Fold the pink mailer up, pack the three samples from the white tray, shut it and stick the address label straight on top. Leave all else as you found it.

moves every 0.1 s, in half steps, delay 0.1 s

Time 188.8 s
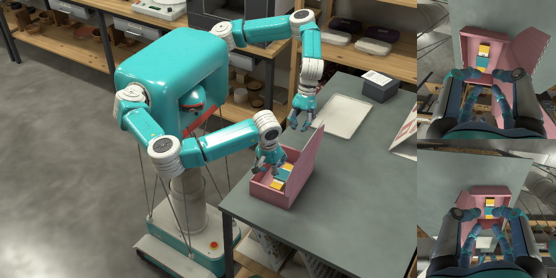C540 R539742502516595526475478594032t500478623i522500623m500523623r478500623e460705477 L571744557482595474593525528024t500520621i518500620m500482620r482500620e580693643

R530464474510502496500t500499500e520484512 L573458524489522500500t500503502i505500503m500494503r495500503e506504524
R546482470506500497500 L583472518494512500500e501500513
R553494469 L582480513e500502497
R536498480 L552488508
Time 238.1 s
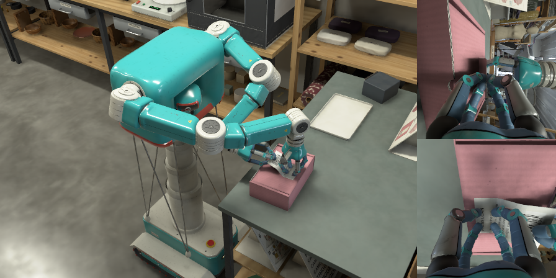C540 R561779533501600499477501597026t500480623i521500623m500520623r480500623e490722517 L544773544594526477535427559002t500508622i508500623m500492623r492500624e540717593

Rr496500502 L497496500500504500500m500497499
L494496503500508500500t500502500m500497500
Rt500499501m500505502 L493496504500512500500e499480499
L491496503500514500500
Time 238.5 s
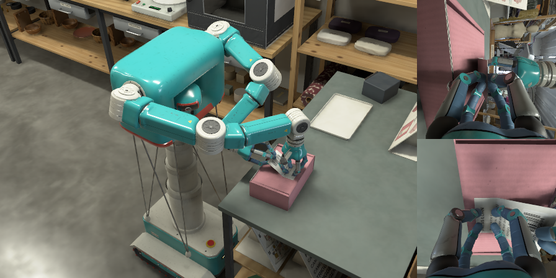C540 R561779533501600499477501597026t500480623i521500623m500520623r481500622e490722517 L544772544593526473537427558009t500511621i511500622m500489623r489500623e541715593

Rr495500503 L490496504500514500500t500498500
Rr494500503 L490500507500514503500
L491498508500514503500e503480500
Rr493500503 L491498508500516500500i498500499m500503499e497476497
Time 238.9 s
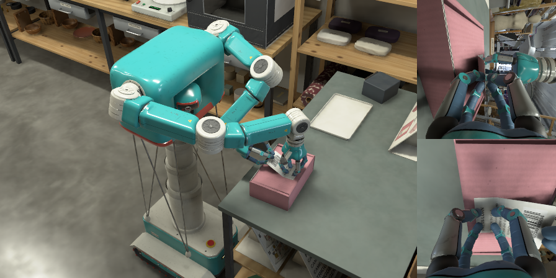C540 R561779533501600499477501597027t500480623i521500624m500520623r481500623e490722517 L542772545590526465542427554010t500510621i513500623m500487623r489500623e542713593

Rt500498501i499500500m500505502 L493496507501516499500e500484500
L491496508500514500500i496500498
Ri499500499m500506501r492500503 L491498508501514501500m500503498
Ri500500499 L491498508501514501500i496500498m500504498
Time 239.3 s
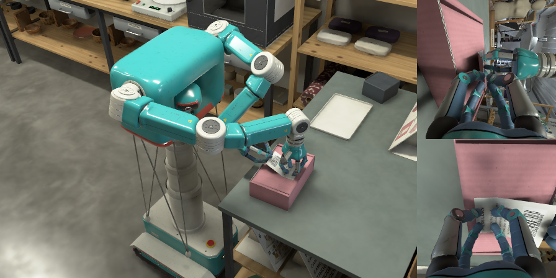C540 R561779533501600499477501597027t500480623i520500624m500520623r481500623e490722517 L541772546585526454549427549008t500509621i513500623m500487624r489500623e543709594

Rr491500503 L490496510500514500500i495500497
Ri501500500 L490496510499514499500m500502499
L490498510500514500500m500501500
Rm500503501r490500503 Li493500496m500499501
